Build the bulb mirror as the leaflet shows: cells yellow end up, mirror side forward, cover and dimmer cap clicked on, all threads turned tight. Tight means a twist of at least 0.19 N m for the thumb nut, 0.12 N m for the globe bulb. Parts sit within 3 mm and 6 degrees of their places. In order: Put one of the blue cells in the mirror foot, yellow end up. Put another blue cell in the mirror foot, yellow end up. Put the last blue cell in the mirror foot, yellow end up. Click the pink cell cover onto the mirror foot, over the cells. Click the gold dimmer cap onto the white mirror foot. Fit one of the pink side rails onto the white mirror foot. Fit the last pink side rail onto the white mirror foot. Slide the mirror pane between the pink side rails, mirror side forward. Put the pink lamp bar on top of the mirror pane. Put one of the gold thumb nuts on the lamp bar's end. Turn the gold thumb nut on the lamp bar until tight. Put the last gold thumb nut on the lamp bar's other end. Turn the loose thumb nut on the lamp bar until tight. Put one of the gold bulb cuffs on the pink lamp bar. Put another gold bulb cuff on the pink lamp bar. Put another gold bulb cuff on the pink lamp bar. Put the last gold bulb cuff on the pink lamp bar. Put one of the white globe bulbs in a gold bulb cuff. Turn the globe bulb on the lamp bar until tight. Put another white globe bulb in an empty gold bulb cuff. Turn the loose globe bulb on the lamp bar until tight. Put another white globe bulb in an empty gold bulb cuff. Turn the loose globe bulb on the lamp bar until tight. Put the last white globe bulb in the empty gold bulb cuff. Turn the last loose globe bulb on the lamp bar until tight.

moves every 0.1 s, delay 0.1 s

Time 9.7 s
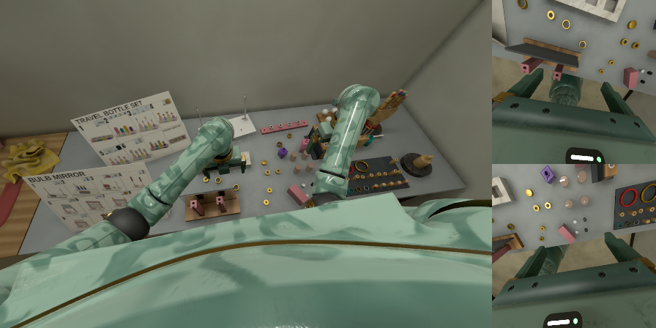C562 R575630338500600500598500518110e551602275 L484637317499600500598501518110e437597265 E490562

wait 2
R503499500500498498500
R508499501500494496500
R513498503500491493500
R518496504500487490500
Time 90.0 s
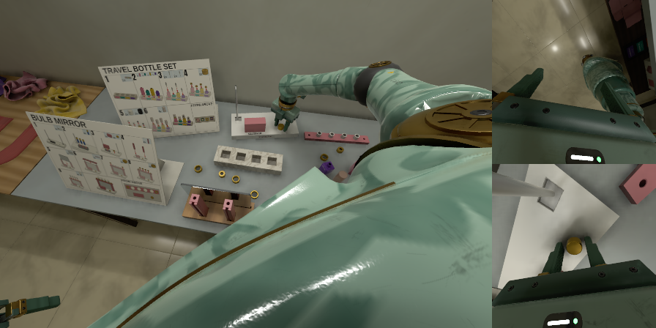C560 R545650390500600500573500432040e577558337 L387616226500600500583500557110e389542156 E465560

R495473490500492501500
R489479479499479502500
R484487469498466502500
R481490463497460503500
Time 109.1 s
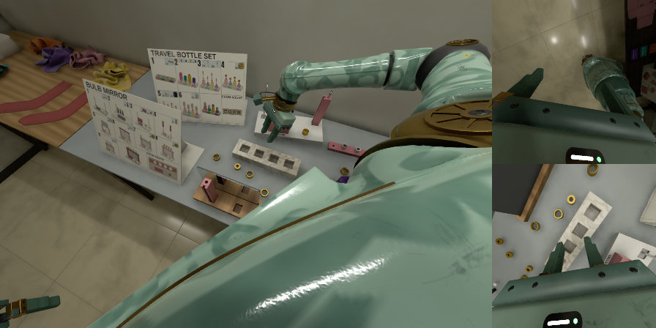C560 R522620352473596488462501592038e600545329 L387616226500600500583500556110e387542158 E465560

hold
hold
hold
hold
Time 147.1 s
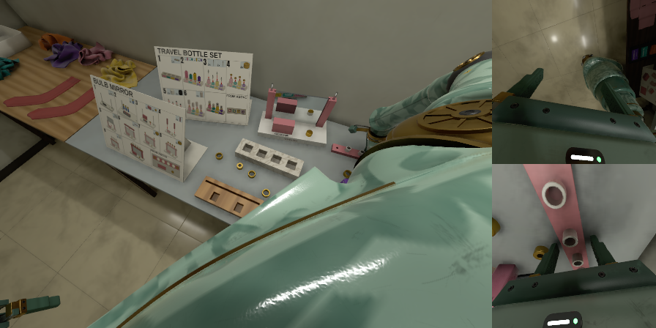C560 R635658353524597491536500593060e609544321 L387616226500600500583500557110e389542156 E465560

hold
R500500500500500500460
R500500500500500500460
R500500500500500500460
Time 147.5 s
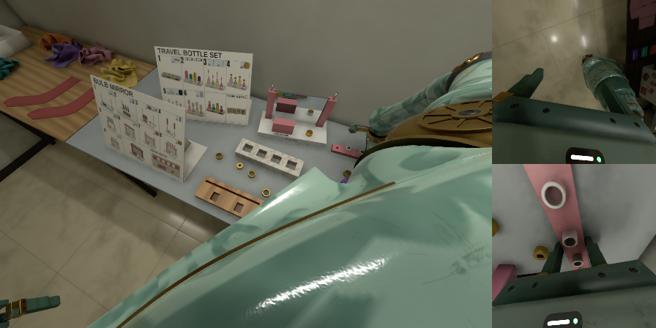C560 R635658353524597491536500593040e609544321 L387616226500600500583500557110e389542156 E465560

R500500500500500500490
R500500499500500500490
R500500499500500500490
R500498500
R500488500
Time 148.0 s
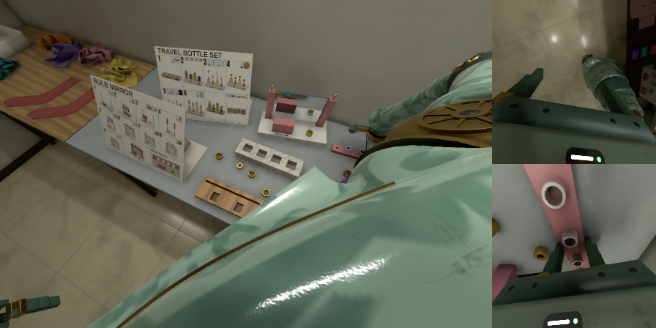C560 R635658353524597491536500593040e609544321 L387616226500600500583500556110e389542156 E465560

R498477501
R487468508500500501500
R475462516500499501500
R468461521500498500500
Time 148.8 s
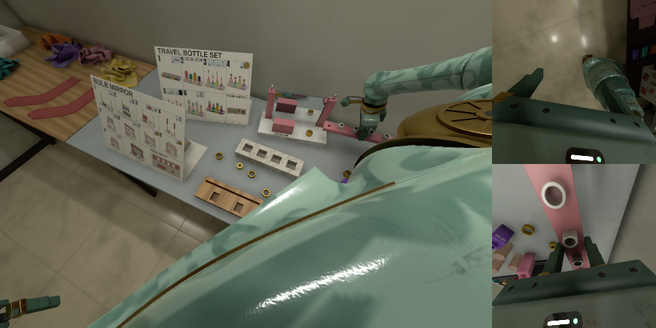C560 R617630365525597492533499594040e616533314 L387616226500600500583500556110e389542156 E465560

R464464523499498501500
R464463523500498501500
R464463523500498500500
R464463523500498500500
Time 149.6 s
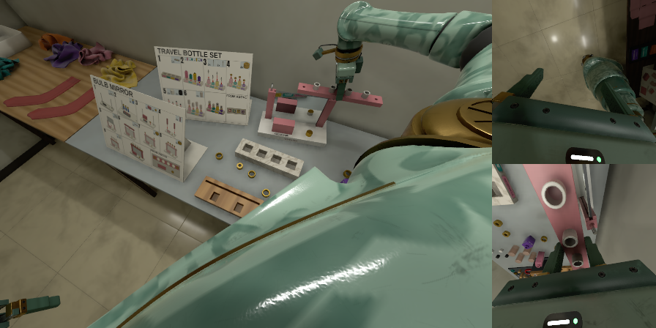C560 R586599385524597493526500596040e607534324 L387616226500600500583500556110e389542156 E465560

R456494529501498499500
R458506527501498499500
R464513523501498500500
R474513516
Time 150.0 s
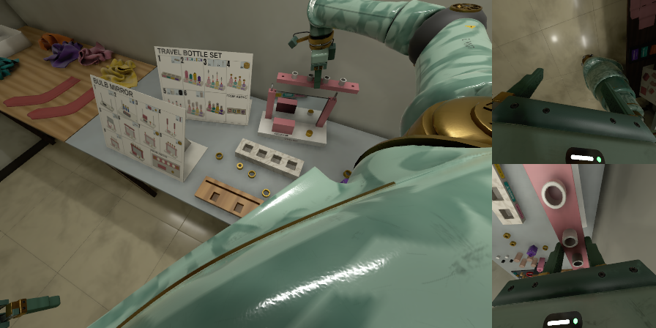C560 R568598397525597493524500597040e591535337 L387616226500600500583500556110e389542155 E465560

R483509510
R492505505
R498502501500499500500
hold
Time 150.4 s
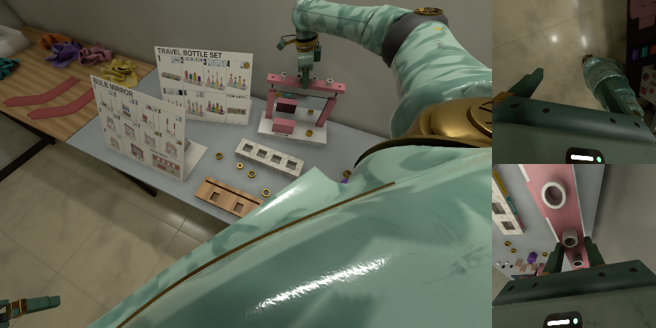C560 R562602401525597494523500597040e581538341 L387616226500600500583500556110e389542156 E465560

hold
hold
R500500499
R501502498500500499500
R502504498500500498500
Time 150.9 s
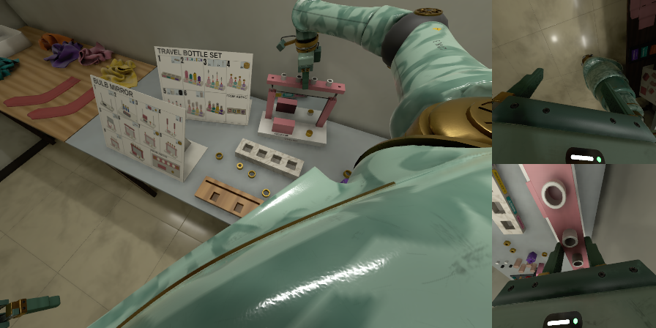C560 R562602401525597494523500597040e581538341 L387616226500600500583500557110e389542156 E465560

R501505499
R500505500
R500504500
R500504499
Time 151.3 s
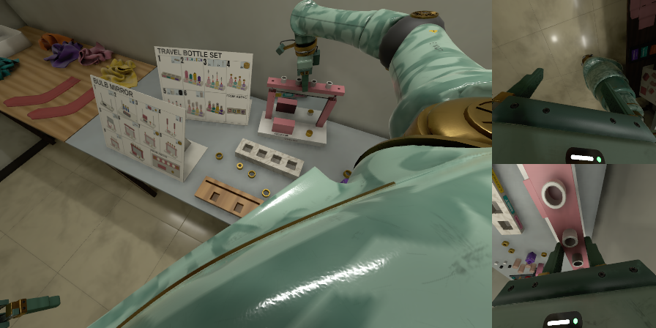C560 R562605401527596494523500597040e581539341 L387616226500600500583500556110e389542156 E465560

R500505499
R500505500
R500505500500499500500
R500504500
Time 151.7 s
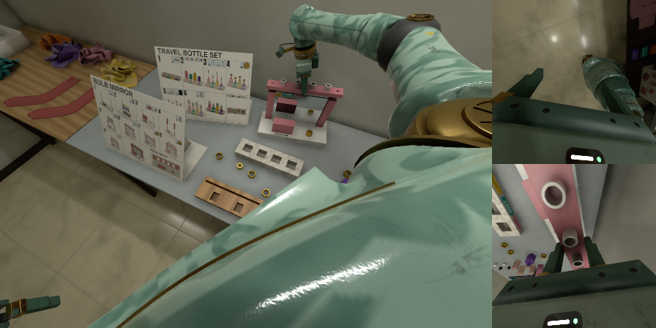C560 R562608401527596494522500597040e580540341 L387616226500600500583500556110e389542156 E465560

R500504499
R500505499
R500505499
R500504499
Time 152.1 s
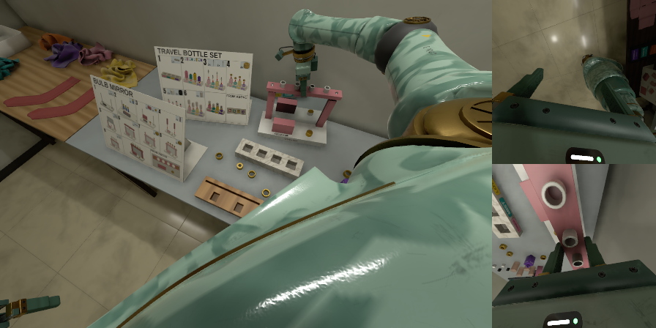C560 R562610401527596494523500597040e580541341 L387616226500600500583500556110e389542156 E465560

R500504499
R500505499
R500505499
R501503499
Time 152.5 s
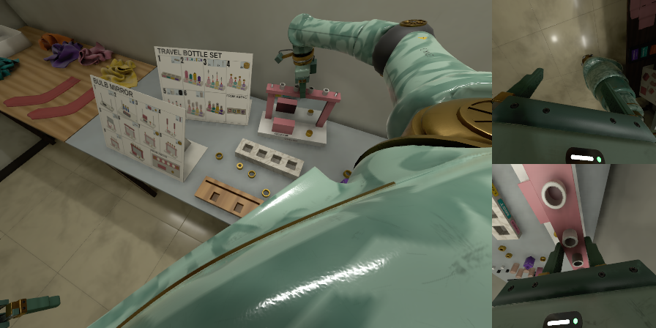C560 R562612401526596494523500597040e579542341 L387616226500600500583500556110e389542156 E465560

R500499500500500500500
hold
hold
R500499499
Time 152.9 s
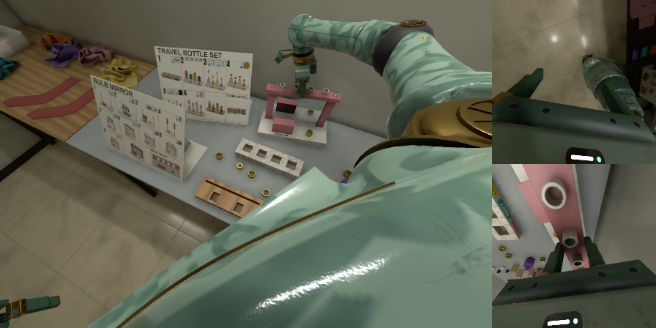C560 R562612401526596494523500597040e579542341 L387616226500600500583500556110e389542155 E465560

hold
hold
R501499500500499500515
hold
R500499499
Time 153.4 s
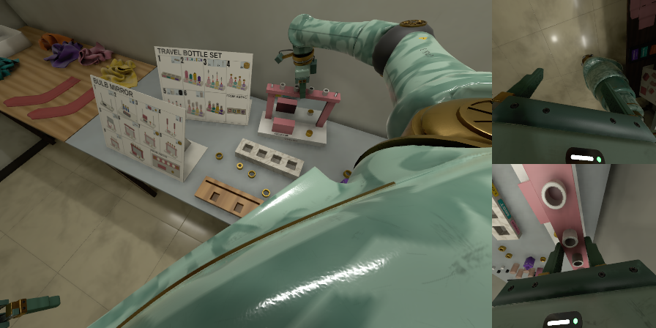C560 R562612401526596494522500597040e579542341 L387616226500600500583500556110e389542156 E465560

R500500499
R500499500
R500492500
R500483499
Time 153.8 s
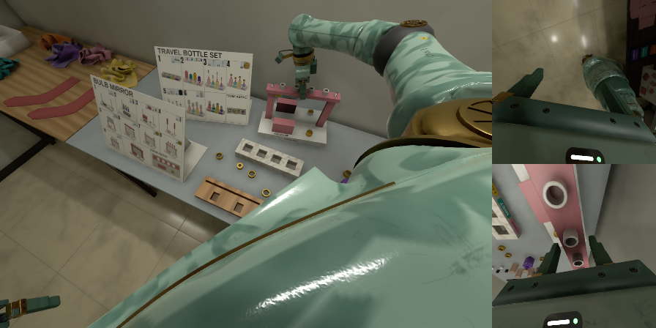C560 R562612401526596494522500598055e580542341 L387616226500600500583500556110e389542156 E465560

R501476499500500499500
R500473498500501500500
R493476485500502502500
R487481469501504504500
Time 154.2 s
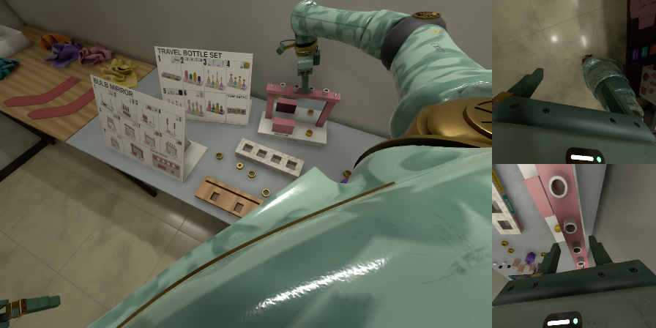C560 R562603400526596495522499597055e582538341 L387616226500600500583500557110e389542156 E465560

R482488457502505506500
R480493452501506507500
R479495451501506507500
R478496451501506508500
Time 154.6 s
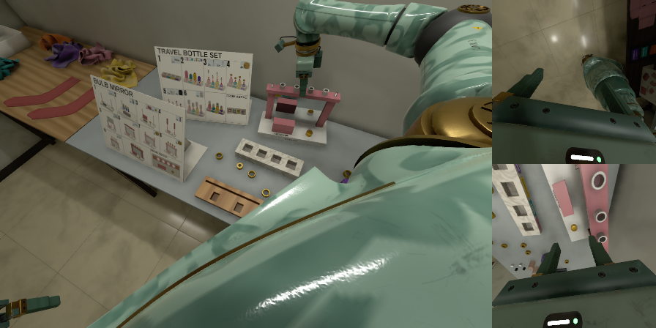C560 R555597384519598497529498596055e594535335 L387616226500600500583500557110e389542156 E465560

R479496451501506508500
R479495451500505508500
R480495454500505507500
R483496459500505506500
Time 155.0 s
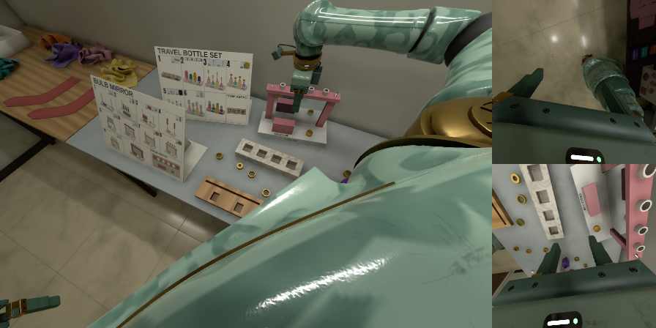C560 R545595364508600499536498593055e603533328 L387616226500600500583500557110e389542156 E465560

R487497469500504505500
R491498479500502503500
R495500489499501502500
hold
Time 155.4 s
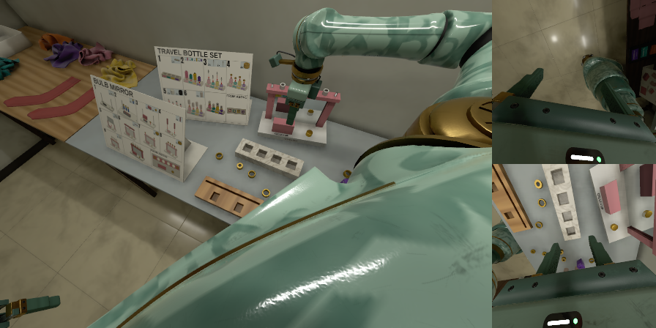C560 R539594350501600501542499591055e606532325 L387616226500600500583500556110e389542156 E465560

hold
R500499500500500500500
hold
hold
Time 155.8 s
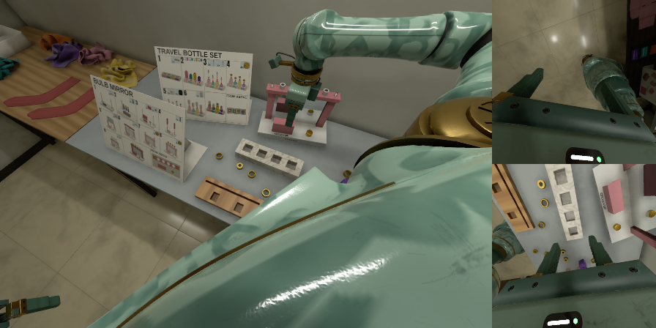C560 R539594349500600500542500591055e606532325 L387616226500600500583500556110e389542156 E465560

L501500499
L502503498e502504499
L504506497499501499500e503509498
R500500499 L507509496498503498500e505516498
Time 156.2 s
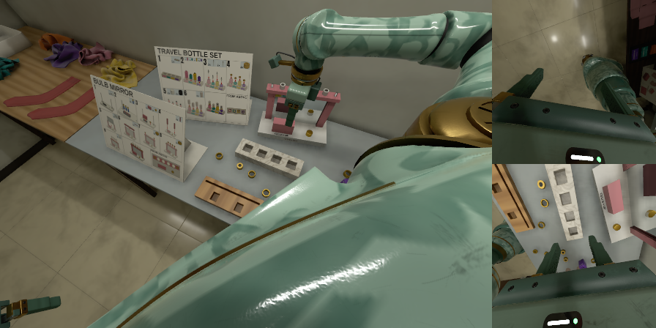C560 R539594349500600500542500591055e606532325 L387616225500600500583500556110e389543155 E465560

L511513497498504498500e507522499
L515516501499505497500e508527501
L520517506499508496500e508532505
L524517513500511496500e507535511
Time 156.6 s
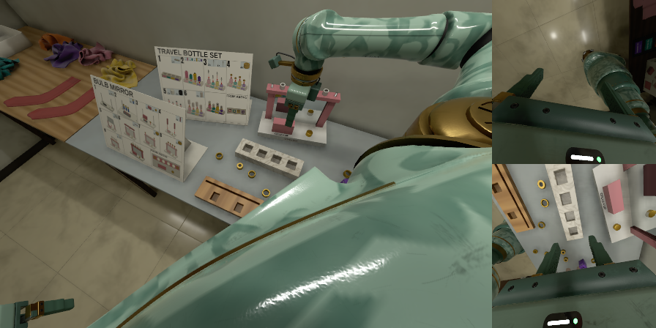C560 R539594349500600500542500591055e606532325 L392622224503600497586499552110e392552155 E465560

L528516520501514497500e506537518
L530514526501517497500e505537524
L531511531502519498500e503534531
L530507535503520500500e501530535
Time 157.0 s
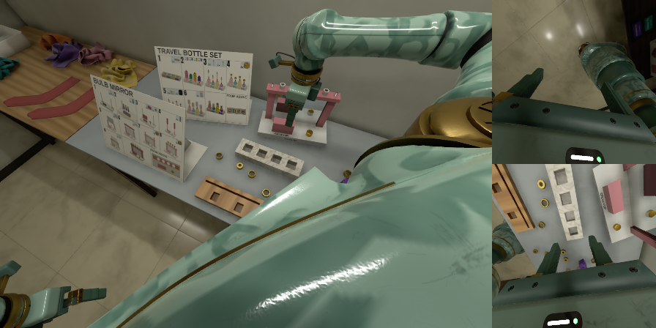C560 R539594349501600500542500591055e606532325 L403629232508600496594494533110e395568163 E465560

L528503535503521501500e499525537
L525500533503520502500e499519537
L521498529503518503500e498513534
L516496525503516504500e498509530
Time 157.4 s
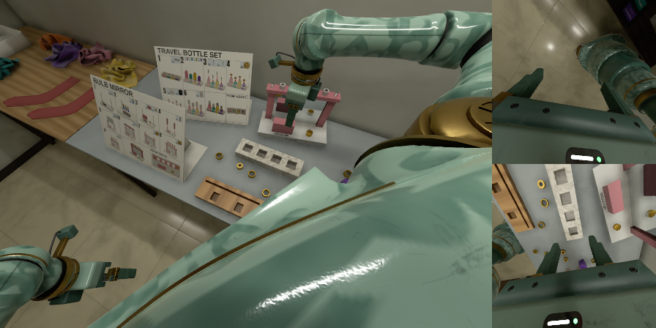C560 R539594349501600500542500591055e606532325 L415631247505600497600495503110e395579178 E465560

L512496519502513503500e499506523
L508497512501508502500e499503515
L504498505501504501500
hold
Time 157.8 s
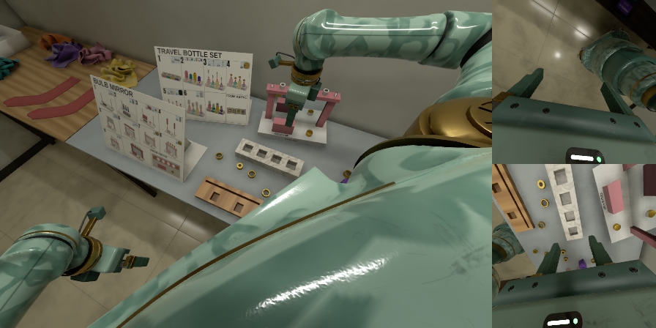C560 R539594349501600500542500591055e606532325 L421630256500600500599500483110e394582189 E465560

hold
hold
hold
B500500498
B500499490
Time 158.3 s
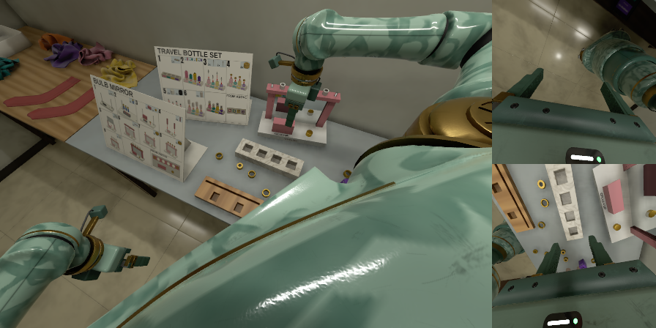C560 R539594349500600500542500591055e606532325 L421630256500600500598500482110e394582189 E465560

B499498479
B498498469
B498498459
B498497450
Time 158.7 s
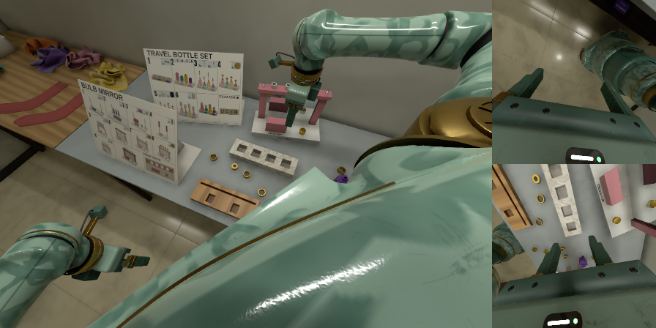C560 R539594349501600500542500591055e606532325 L421630256500600500598500482110e394582189 E465560

B497496441
B496495435
B496495429
B496495425
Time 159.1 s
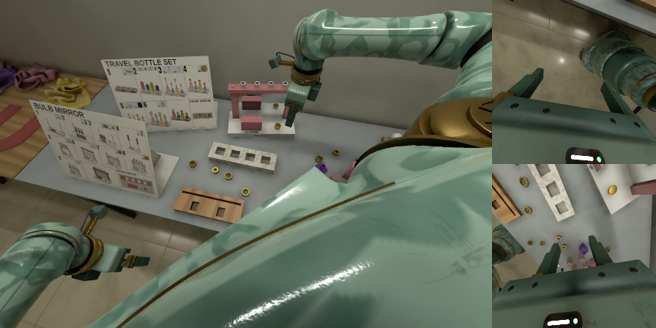C560 R539594349501600500542500591055e607532325 L421630256500600500598500482110e395582189 E465560

B496495421
B496495421
B496495421
B496495424
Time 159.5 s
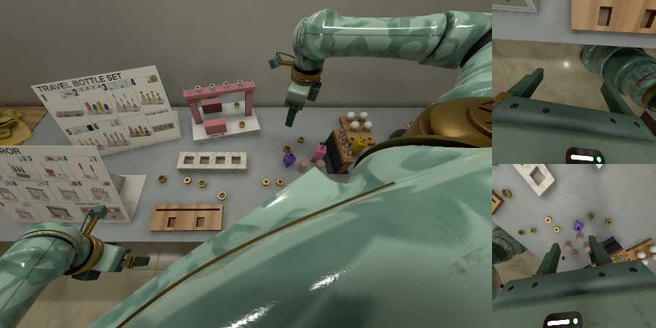C560 R539594349500600500542500591055e606532325 L421630256500600500598500482110e394582189 E465560

B496495428
B496496432
B497496438
B498496447
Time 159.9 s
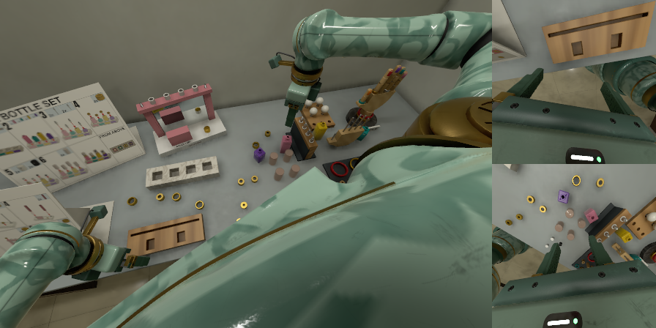C560 R539594349500600500542500591055e606532325 L421630256500600500598500482110e394582189 E465560

B498497455
B498498465
B499498476
B499499486
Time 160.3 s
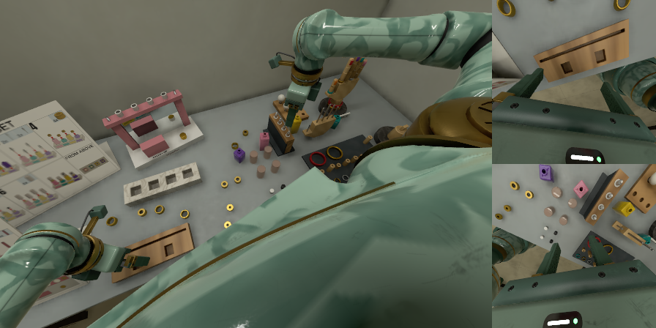C560 R539594349500600500542500591055e606532325 L421630256500600500598500482110e394582189 E465560

B500500493
B500499491
B500498482
B501498471
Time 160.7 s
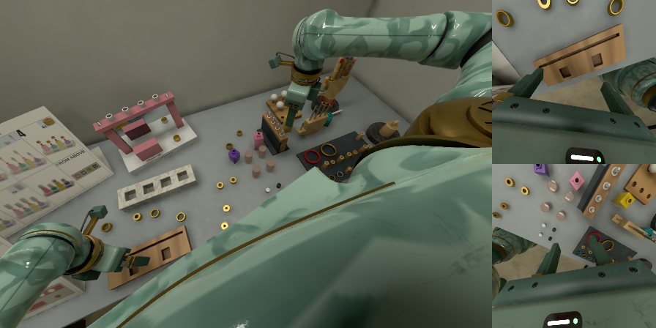C560 R539594349501600500542500591055e607532325 L421630256500600500598500482110e395582189 E465560

B501497461
B501496452
B501496443
B501495436
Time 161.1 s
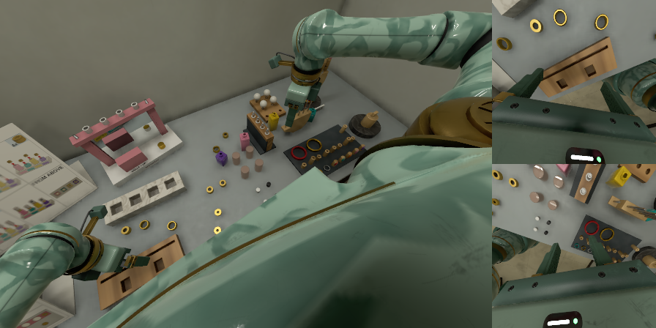C560 R539594349501600500542500591055e607532325 L421630256500600500598500482110e394582189 E465560

B501494430
B501494426
B501494423
B501493421
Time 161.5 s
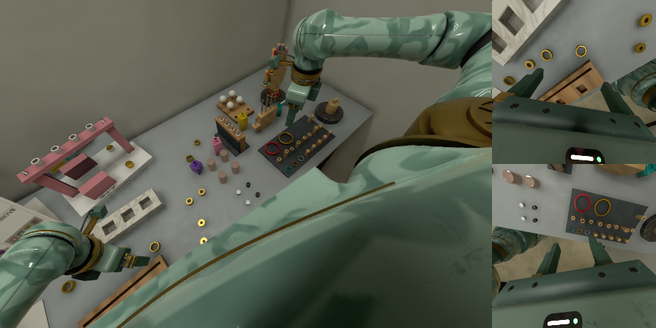C560 R539594349500600500542500591055e606532325 L421630256500600500598500482110e394582189 E465560

B501493421
B501494422
B501494425
B501494430
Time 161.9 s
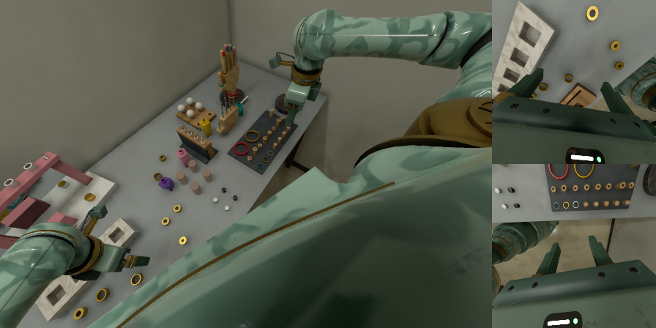C560 R539594349500600500542500591055e606532325 L421630256500600500598500482110e394582189 E465560

B501495436
B501495443
B501496452
B501497461
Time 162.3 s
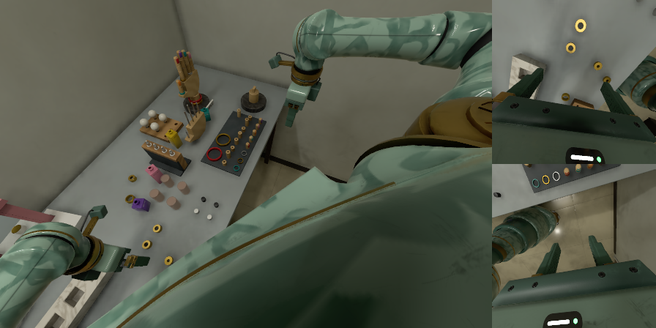C560 R539594349500600500542500591055e606532325 L421630256500600500598500482110e394582189 E465560

B500498470
B500498481
B500499492
hold
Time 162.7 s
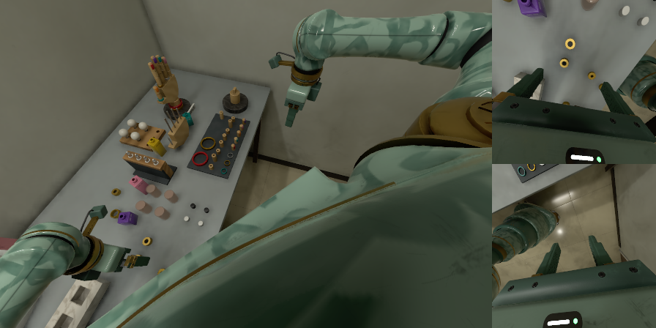C560 R539594349500600500542500591055e606532325 L421630256500600500598500482110e394582189 E465560

hold
E501500
E513499
E538497
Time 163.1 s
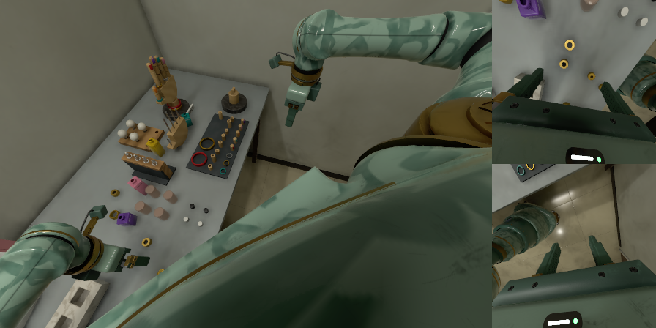C560 R539594349501600500542500591055e607532325 L421630256500600500598500482110e394582189 E465560

E571496
E604494
E629493
E645492
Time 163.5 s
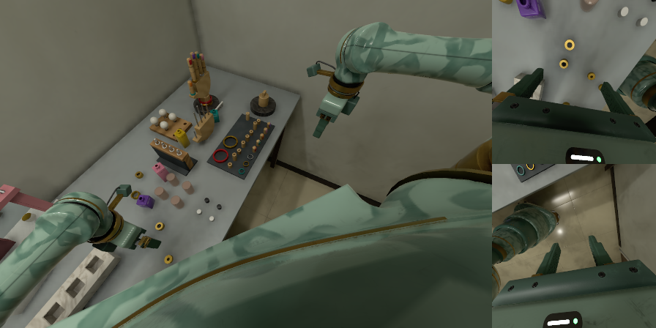C559 R566594336500600500563500578055e626533296 L429630275500600500591500458110e387582217 E479559

E649491
E641492
E623493
E594495
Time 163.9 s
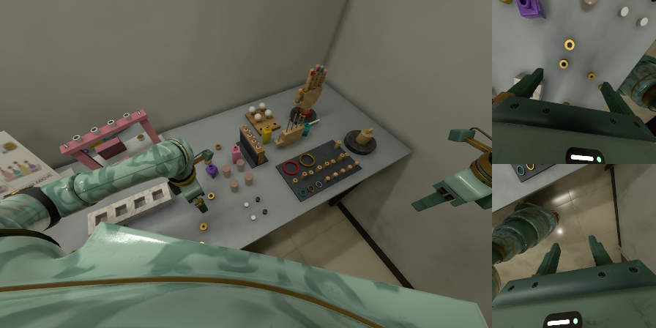C557 R614594278500600500597500526055e639533211 L467631310500600500549500413110e399583288 E515557

E559496
hold
hold
hold
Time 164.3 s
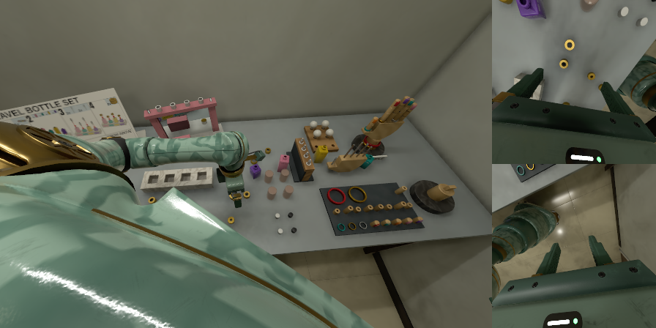C556 R623595239500600500600500493055e624534168 L494631316500600500518500402110e422583318 E534556

hold
hold
hold
L499502496500507500460
L497505491500515500460
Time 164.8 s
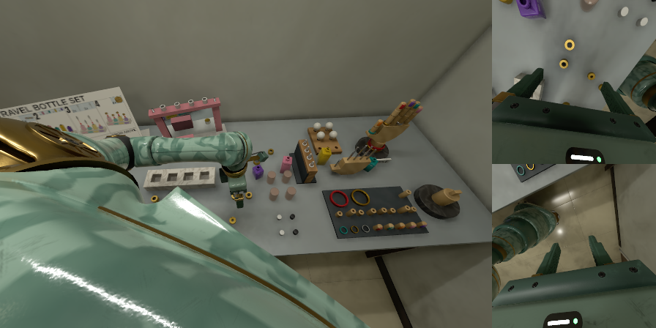C556 R623595238500600500600500492055e624534166 L495631316500600500516500401110e423583319 E535556

L495507486500524500460
L494509482500532500474
L494511480500536500500
L494512480500536500500
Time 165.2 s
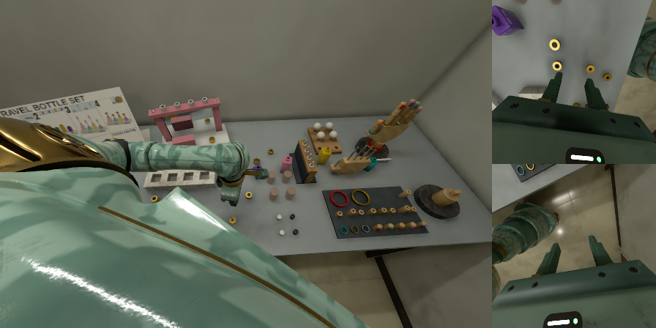C556 R623595238500600500600500492055e624534166 L493635310500600500475500403044e422584317 E535556

L494511479500536499500e494505489
L493511479501537499500
L493511479501537500500
L494511480500537500500
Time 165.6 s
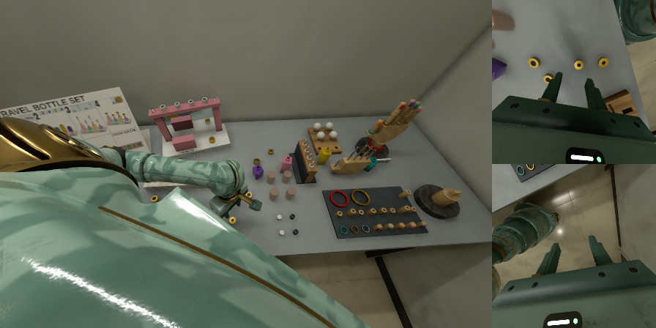C556 R623595238500600500600500492055e624534166 L490640301500600500428500431044e419586313 E535556

L494511480500537500500
L494511480500536500500
L494511480500536500500
L494511480500536499500
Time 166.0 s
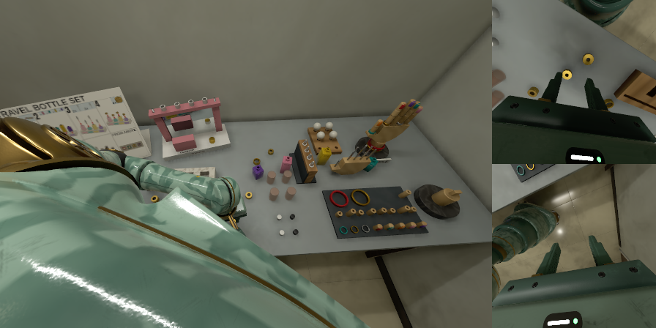C556 R623595238500600500600500492055e624534166 L488645292500600500402500479044e418587311 E535556

L494510482500533499500
L495509484500529500500
L496506488500521500500
L497504492500514500500
